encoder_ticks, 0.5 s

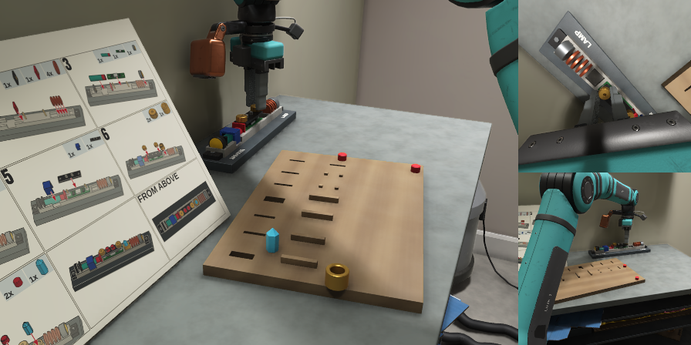R joints 25 30 72 0 78 -103, 867 -376 69, 0 0 -100, -98 21 0, 20. Camera 218 395 358, 58 -71 -40, -77 -64 1
2332,2394,2864,2048,2930,877,20

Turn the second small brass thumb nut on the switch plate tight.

2332,2396,2862,2048,2933,889,35
